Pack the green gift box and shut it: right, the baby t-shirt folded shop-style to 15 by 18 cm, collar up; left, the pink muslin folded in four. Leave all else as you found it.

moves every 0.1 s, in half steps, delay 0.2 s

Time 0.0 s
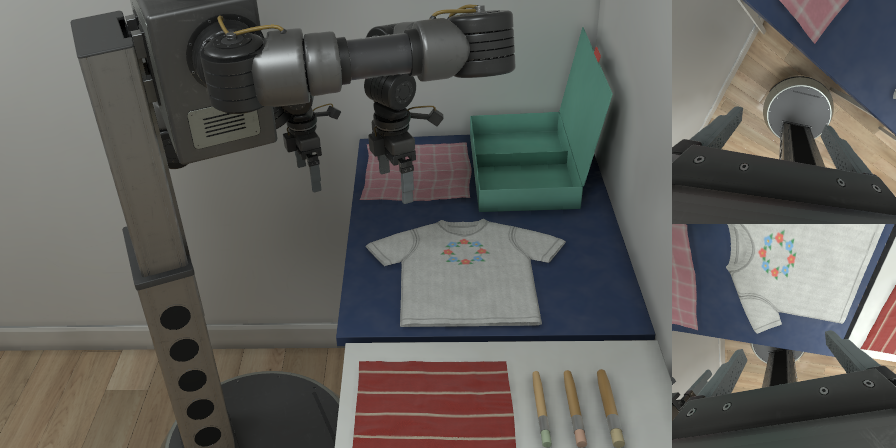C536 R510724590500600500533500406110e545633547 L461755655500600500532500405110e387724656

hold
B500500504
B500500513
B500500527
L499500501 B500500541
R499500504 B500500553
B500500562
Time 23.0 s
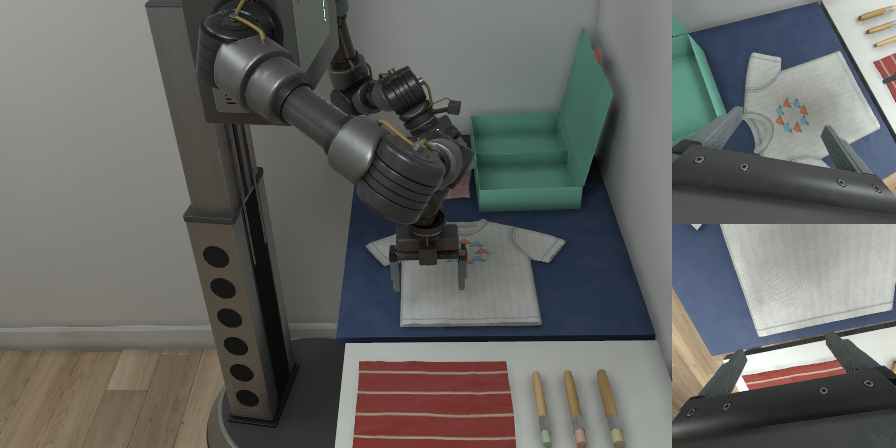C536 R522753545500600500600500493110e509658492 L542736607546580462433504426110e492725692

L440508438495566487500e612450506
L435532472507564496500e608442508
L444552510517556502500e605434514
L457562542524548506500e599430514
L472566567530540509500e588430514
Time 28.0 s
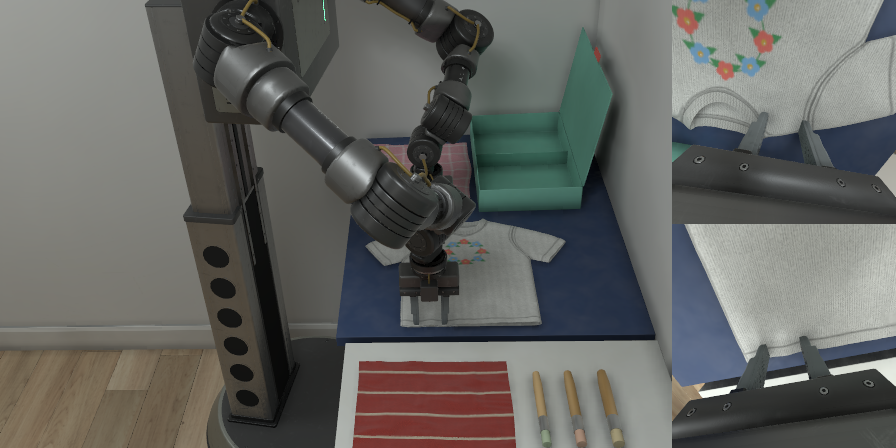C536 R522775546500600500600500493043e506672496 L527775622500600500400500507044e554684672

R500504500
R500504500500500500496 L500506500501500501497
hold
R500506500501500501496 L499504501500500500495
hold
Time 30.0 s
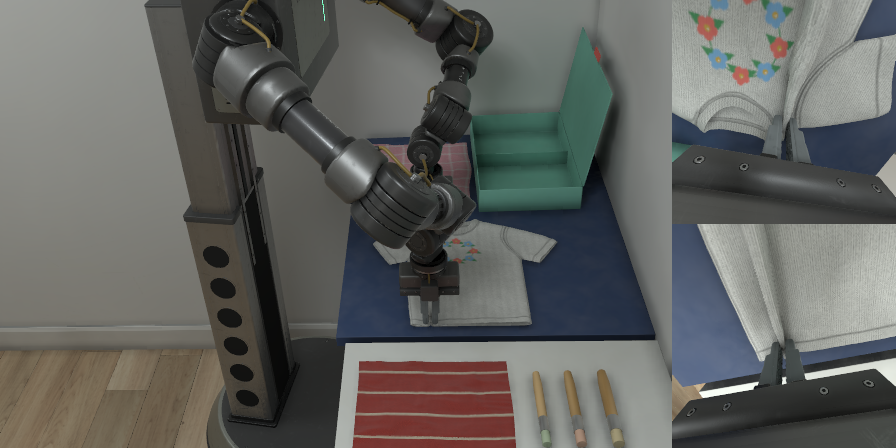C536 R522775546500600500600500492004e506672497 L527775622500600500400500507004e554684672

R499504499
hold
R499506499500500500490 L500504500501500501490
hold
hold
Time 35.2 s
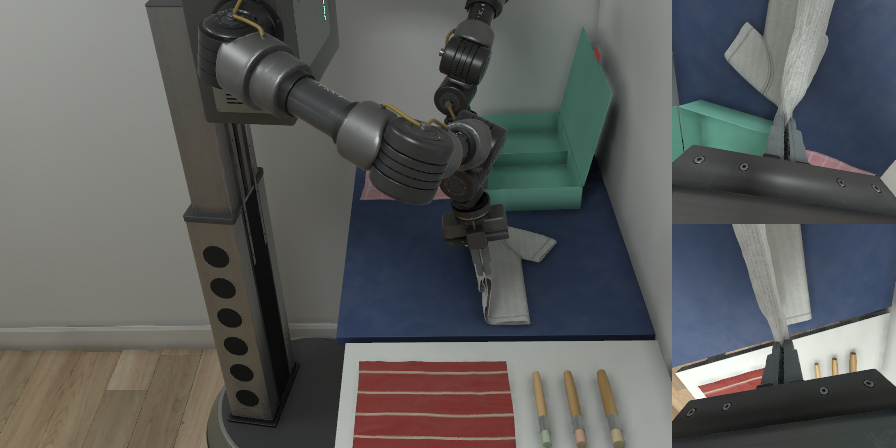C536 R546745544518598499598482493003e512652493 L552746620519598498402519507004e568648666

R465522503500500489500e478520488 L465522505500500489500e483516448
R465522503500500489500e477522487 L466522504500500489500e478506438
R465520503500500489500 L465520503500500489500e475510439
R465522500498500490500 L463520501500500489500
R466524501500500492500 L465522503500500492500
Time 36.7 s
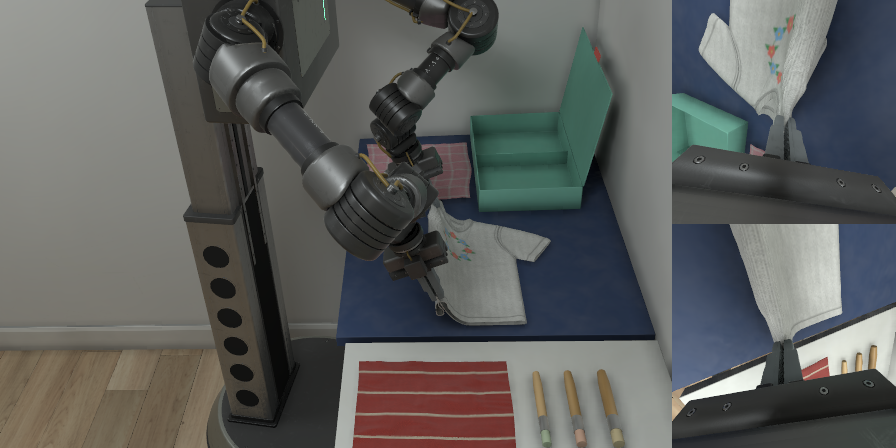C536 R526759545537593497593463493003e497668487 L532759622537593497408537507004e554663640

R497502500 L500502500
R496506502500500497500 L497506500
R493512502 L493512502
R487516502500498497500 L486516500
R483520501498498496500 L482520502501498499500
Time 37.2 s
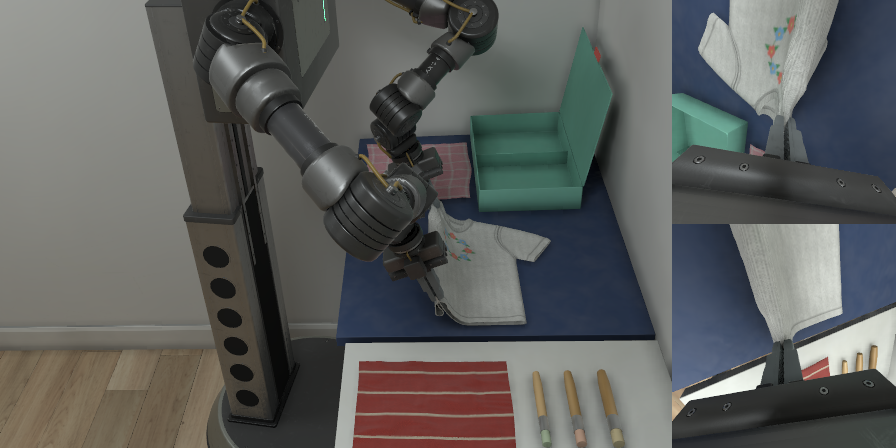C536 R525760545538593497592462493003e495670486 L531760622537593497408537507004e554664640

R480522501500500494500 L479522502
R477520501500500494500 L479520502
R475520501 L476520502
R473518502500500497500 L475518504
R475518504 L472518504
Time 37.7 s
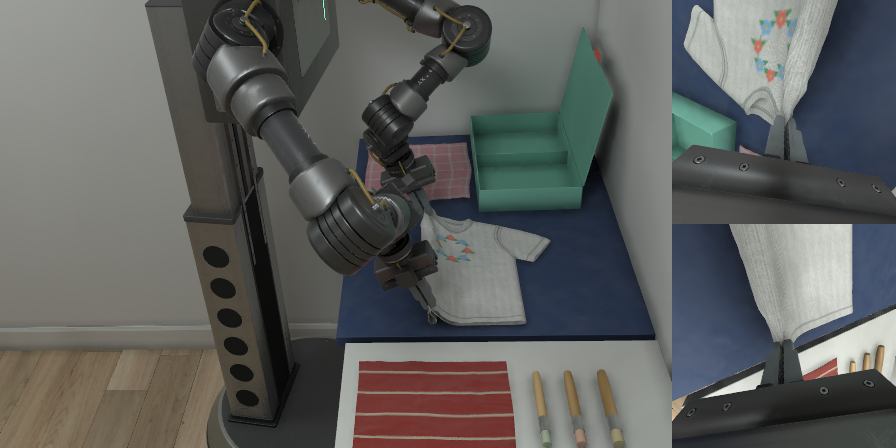C536 R521765546541591497591459493003e489674485 L527765622538593498408538507004e550669638

R472516504500500497500 L472516501500500503500e481518488
R470516502 L470516502e481516485
R472514501 L472516504
R472514501 L470516502
R476510502 L473512502
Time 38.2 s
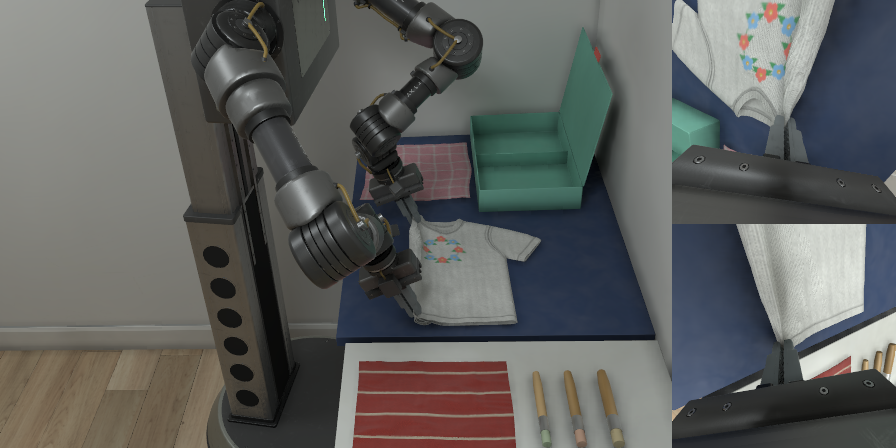C536 R514769546542591496590458494003e482678483 L520769622537593498407537507004e546674635

R477510504 L479510502
R484506502e477514501 L484508502
R492504500e474512498 L490504502
L494502500
hold
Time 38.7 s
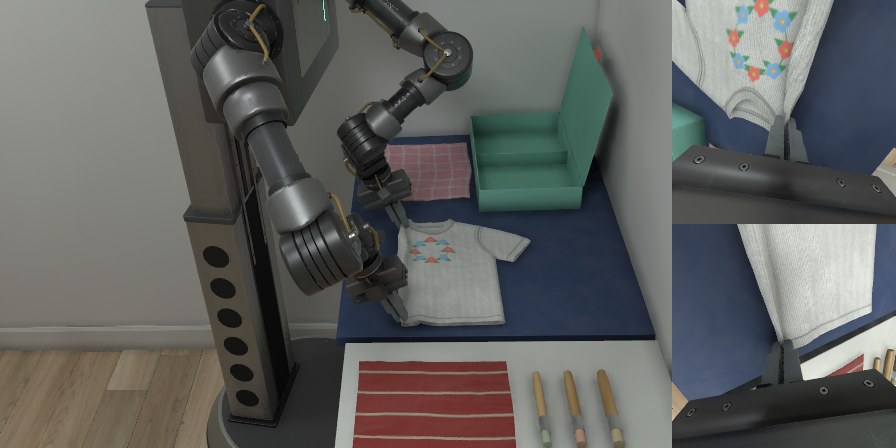C536 R508772547542591497590458494003e478681483 L514772623536593498407537507004e541679632

hold
hold
R500500500
R499500501500500500510 L500498500500500500510
R499498501500500500508 L500498500500500500507
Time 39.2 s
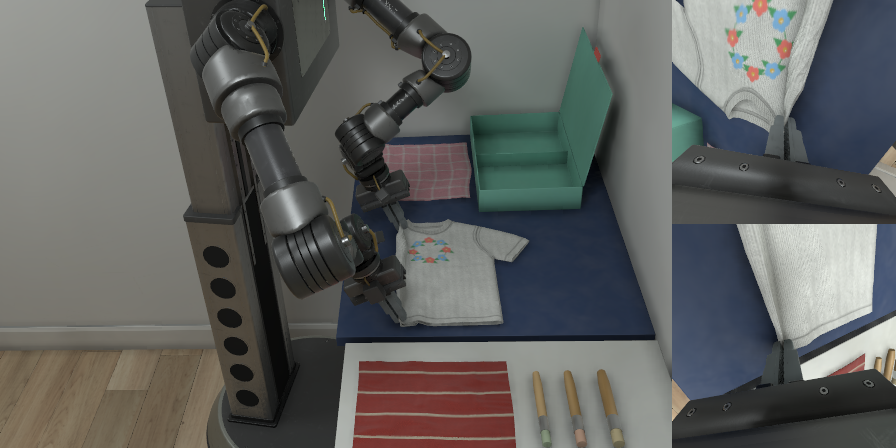C536 R508773547542591497590458494003e476682483 L513773623536593498407536507004e540679632

R500496500500500500519 L500498500500500500518
L500498500
R500496500 L500496500
L499496501e503492494
R500496500 L499496501e501490490
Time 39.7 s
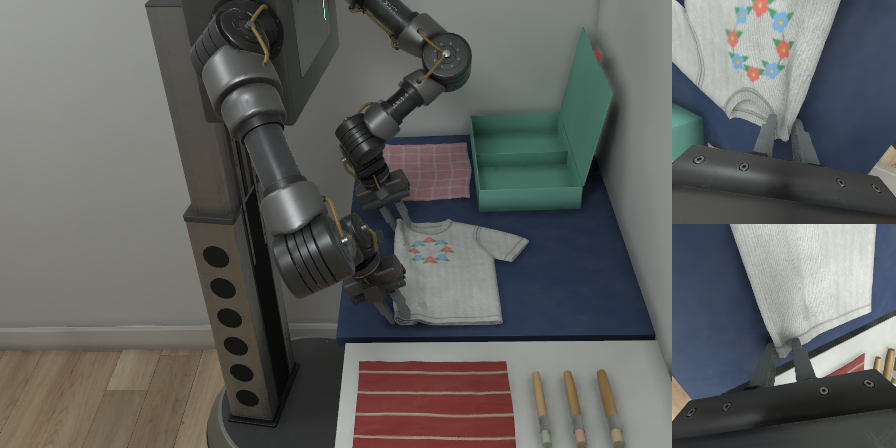C536 R507772547542591497590458494022e476682483 L513772623536593498407536507022e540679632

R500494500 L500492500e501488490
R501488501500500500504 L501488501500500500505e502486489
R501478501 L501478501e502474480
R501470501500500500509 L501470501501500501510e502464474
R501468501501500501500 L504466498500500503500
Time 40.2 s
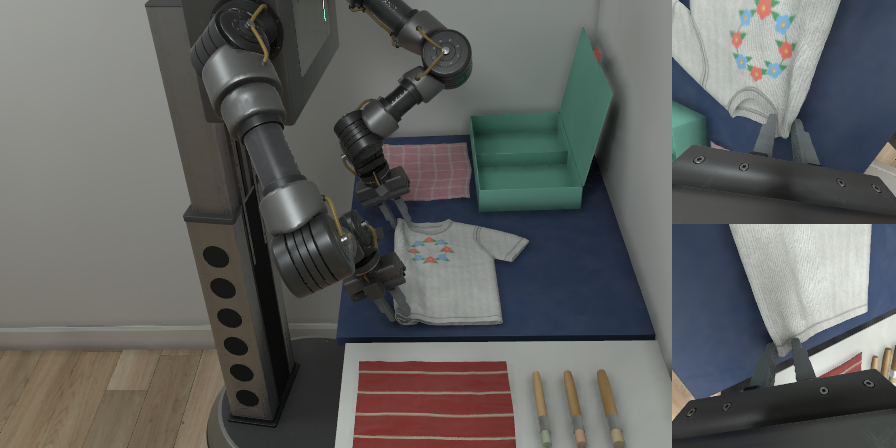C536 R508770547542591497590458494022e476681482 L513770623536593497407536507022e540676630

R506472503503498506505 L504472498500500506505
R514478502502500510500e573466513 L514480500500500508500
R523486499500500514500e599464529 L524488501502500510500
R530492495499500516500e596462535 L533492500500500511500
R532494492499500518505e570470530 L534492499500500511505
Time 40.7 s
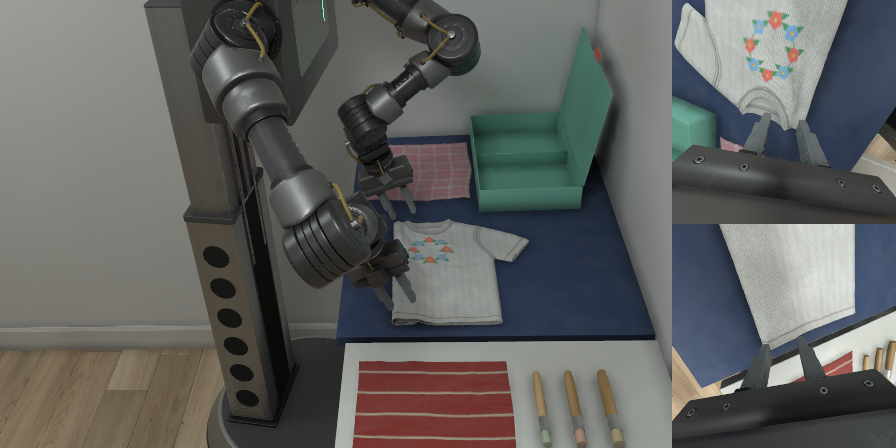C536 R509763547539592499592461493036e482676481 L515763623532595498406532507037e544668629

R548492493499500524500 L551490496501500517500
R566492494501502528503 L569490494502500521500
R578494496501502528500 L579494492499500521500e559474616
R575498499501500525500 L575500496499502521500e540490603
R565506498502500521500 L568508498499502518500
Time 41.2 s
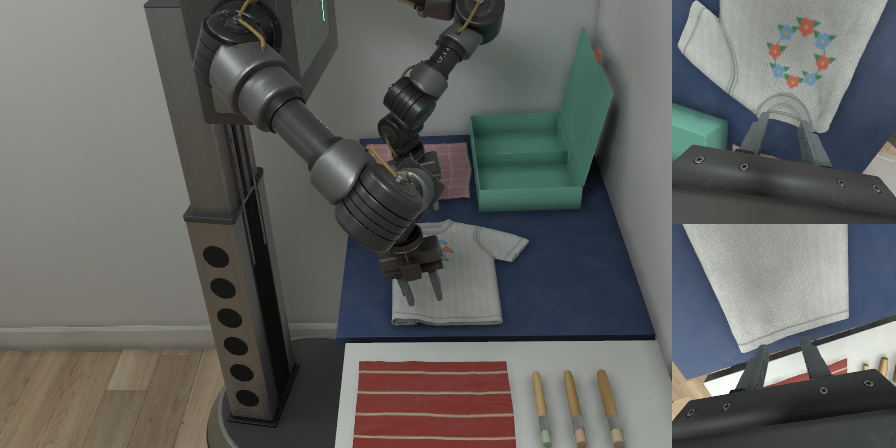C536 R522761546521598499598479493044e501666489 L528761622518598500402518507042e558660646

R558512497501500517500 L558512497501500517503
R549518494500500514500 L549516494500500514500
R545520496500500511500 L541518494500500511500
R531516499500500508500 L530516498500500508500
R518510501 L518512501
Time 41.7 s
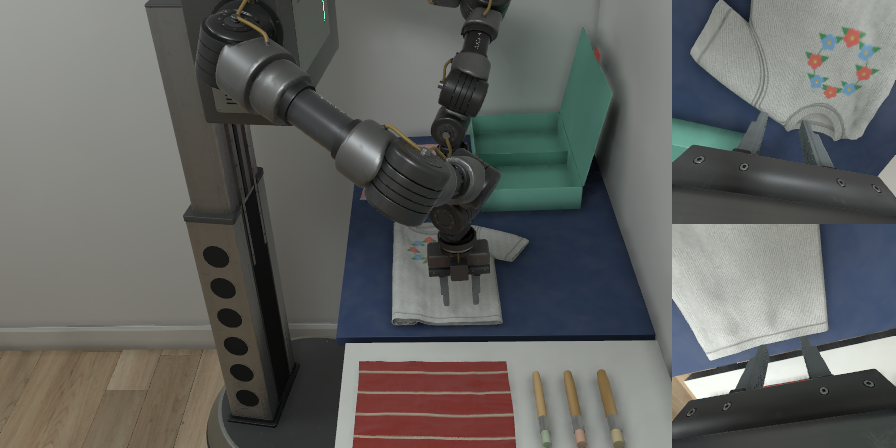C536 R538764545504600500600496493044e512662497 L544764621503600500400503507045e565659665

R507504498500500503500 L507506501
R501502499 L500502500500500500500
hold
hold
hold
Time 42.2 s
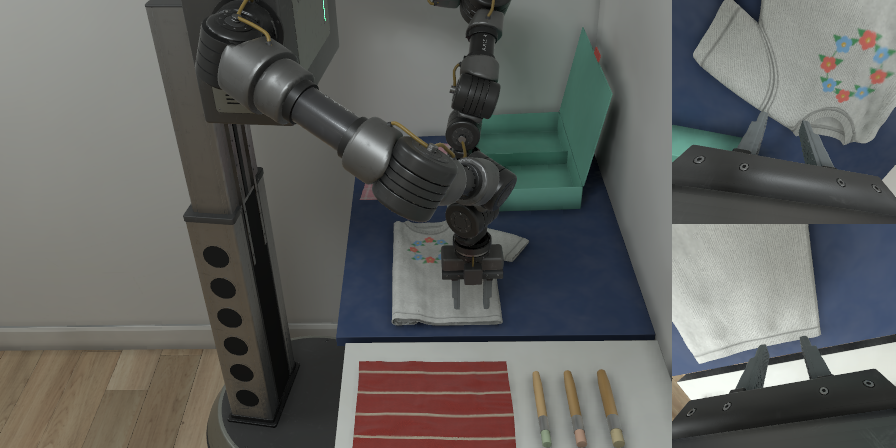C536 R541766544500600500600500493044e515663500 L547766620500600500400500507045e565660666

hold
hold
R499498501
hold
hold
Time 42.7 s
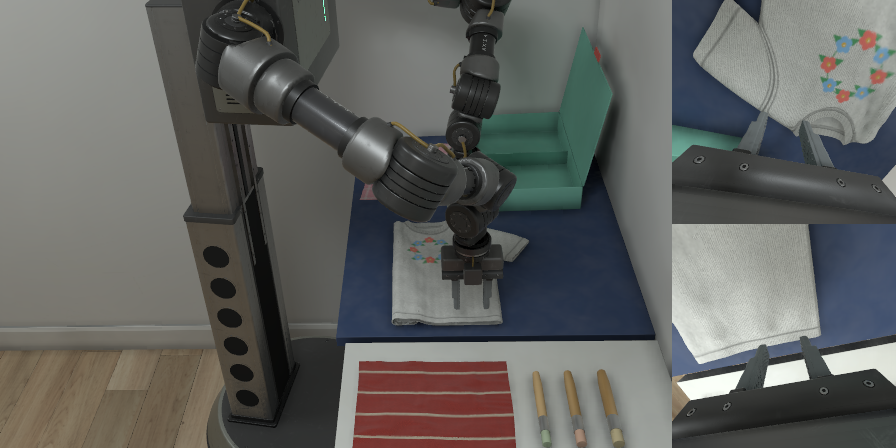C536 R541766545500600500600500493044e515663500 L547766620500600500400500507045e565660666

hold
R499508501 L499506501
R499518501 L497516500
R496528502 L494526500
R497532500 L494530500
R497530500 L492528500
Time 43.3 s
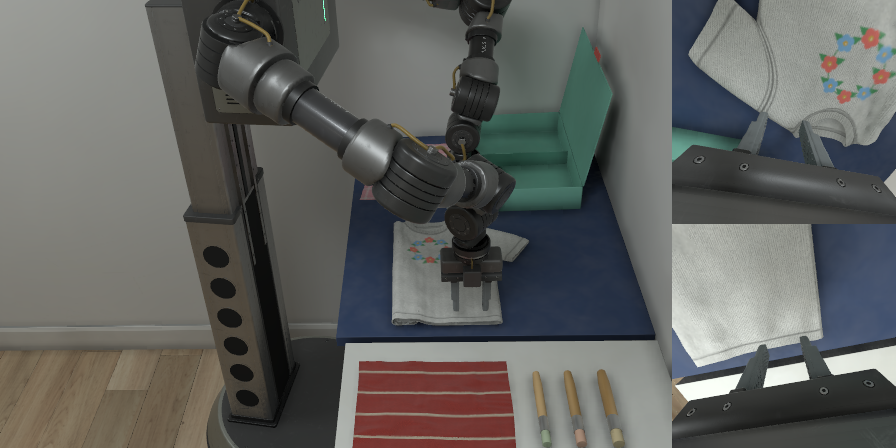C536 R541769545500600500600500493044e514666501 L547769621500600500400500507045e564662666

R497522500499500499500 L494522500
R497512500
hold
L500500500
hold
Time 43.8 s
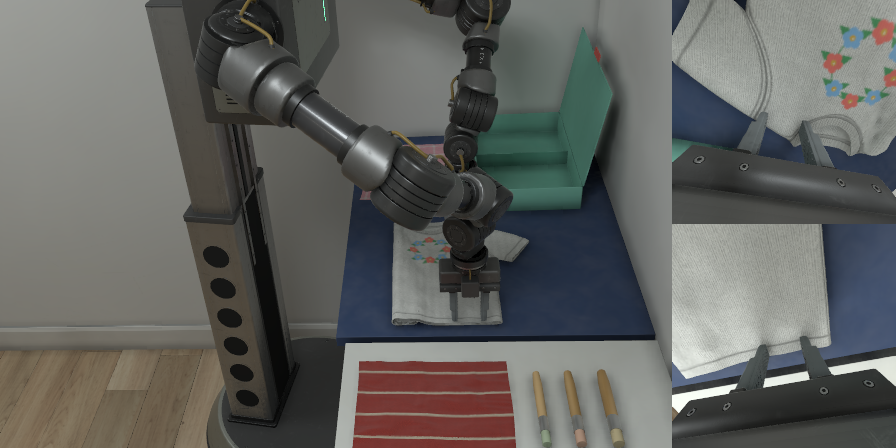C536 R540774545500600500600500493044e514669503 L545773621500600500400500507045e563666666

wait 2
R500502500 L500502500
R500504500 L500504500
R500506500 L500506500
R501506501 L500506500
R500506503 L500506500
R499504501 L500506500500500500497
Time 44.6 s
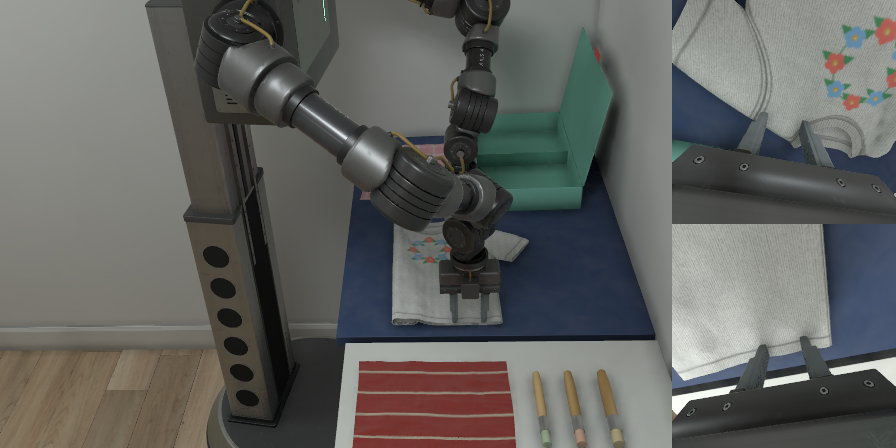C536 R540775545500600500600500493044e514669503 L546774621500600500400500507045e562666666

R500504500
R500506500500500500494 L500504500500500500497
L500506500
hold
hold
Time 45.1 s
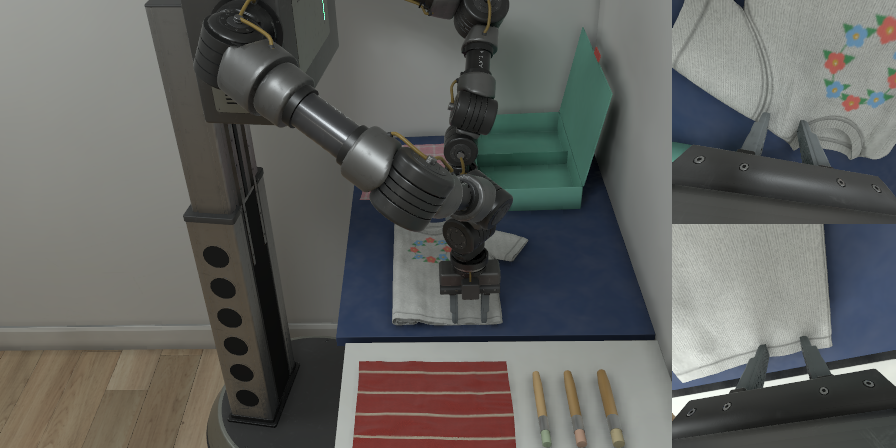C536 R541775545500600500600500493042e514670503 L545775621500600500400500507039e562667665

R499504499500500500497 L500504500500500500495
R497504500500500500497 L497504500
R496506499500500500495 L496506502500500500497
R494504500
R493504499501500501490 L496504502500500500495
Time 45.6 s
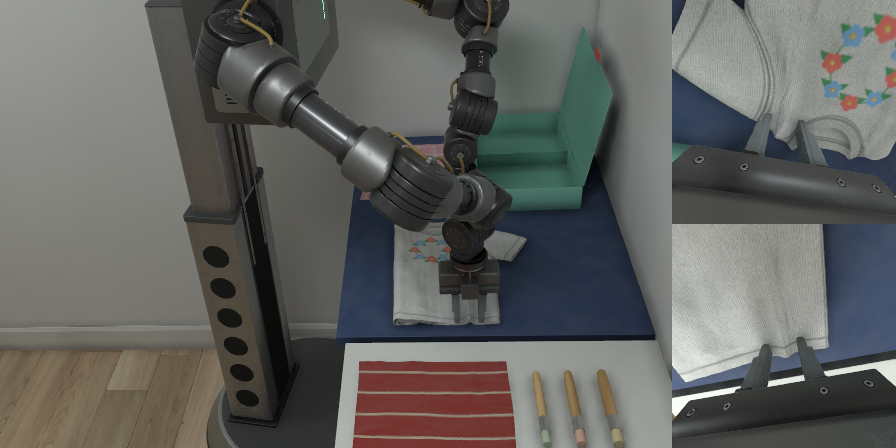C536 R540775545501600499600499493035e514670503 L545775621500600500400500507031e562667666

R493506499501500501490 L493504502
R496506499500500500497 L494506500501500499497
R494504500 L493506502
R493506499500500500496 L493504502500500500495
R493506499
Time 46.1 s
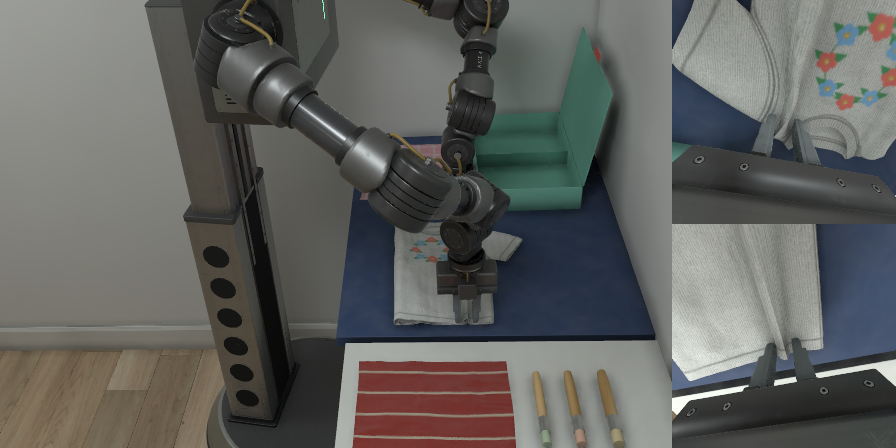C536 R539775545500600500600500493023e513670503 L544775621500600500400500507023e562667665

R494504497500500500496 L496506502500500500497
R493506499 L494506500
R493506499500500500496 L493506502500500500495
L493504502
R494506497500500500497 L496506502500500500497
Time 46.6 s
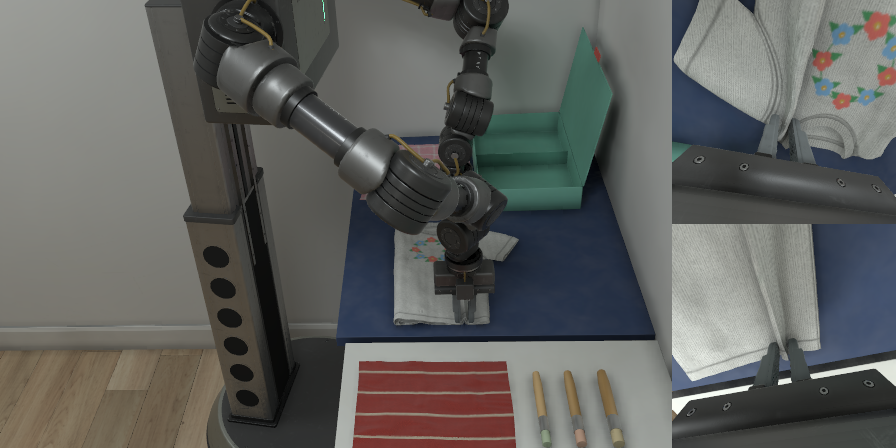C536 R538775546501600500600499493011e512670502 L543775621500600500400500508011e562668665

R493504499 L494506500
R493506499500500503497 L493504502501500501497
R493506499 L493506502
R493506499 L493506502
R493506499500500500500
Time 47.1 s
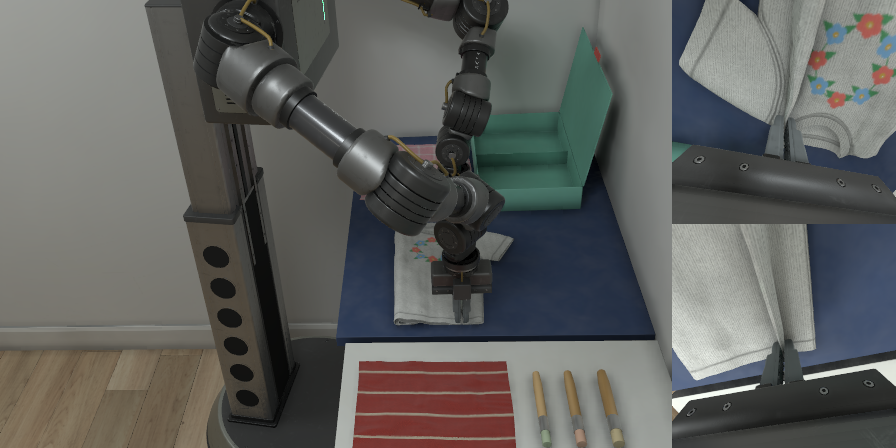C536 R537775546500600500600500493004e512670502 L542775621500600500400500508004e562668665

L493504502500500500500
R494506497 L496504502
hold
hold
hold
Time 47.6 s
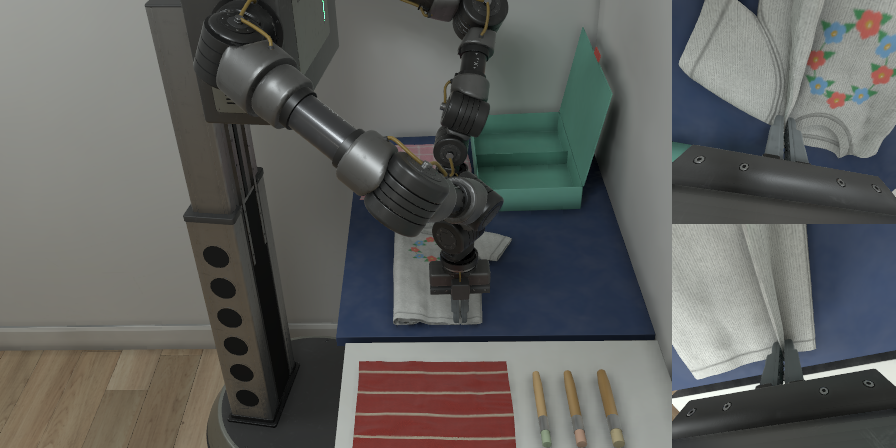C536 R536775546501600500600499493004e511670501 L541775621500600500400500508004e562668665

R496500499 L499500501
R494496497 L496494502
R491484497 L493484502
R487472499499502501500 L490472502
R482464499500500503500 L484464502500500503500
R476460499500500506500 L480460503
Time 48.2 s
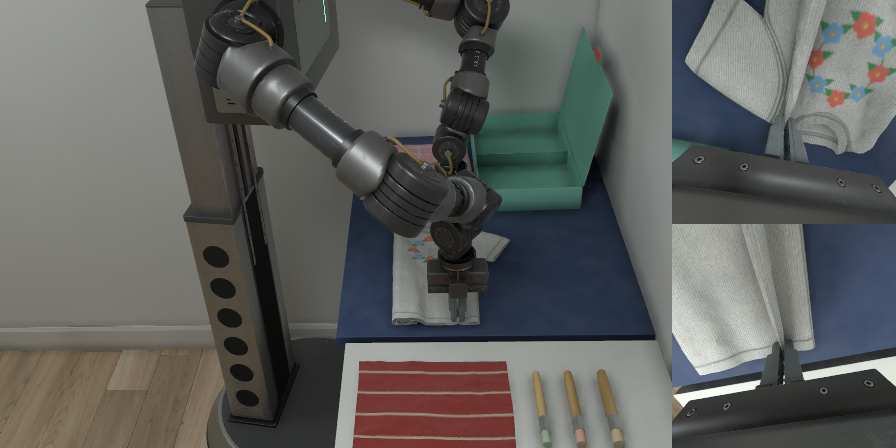C536 R534772545500600500600500493004e511669500 L540772621500600500400500508004e562667665

R470460500500500506500 L475458504500500506500
R468458502499500507500 L468458502502500507500
R465458503500500508500 L465458503500500508500
R465460503500500508500 L462460503502500507500e507476493
R463462504502500507500 L461462504502500507500e505478491
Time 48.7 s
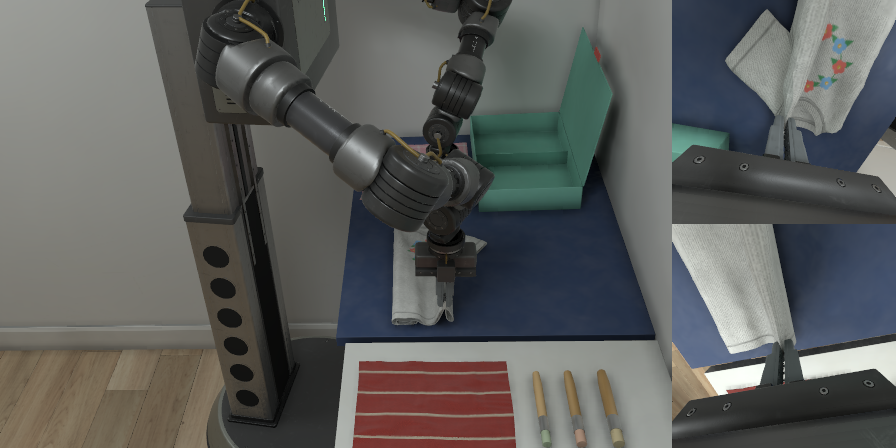C536 R527762546495600500600505493004e511663496 L533761622495600500400495507004e564661666

R462464503502500507500 L462466503502500507500e502482489
R462468503500500508500 L460468501500500508500e503486494
R462470503499500507500e510468495 L462470503
R461472504499500507500e514464500 L461472504500500506500
R462470503500500506500e508468497 L461472504502500507500
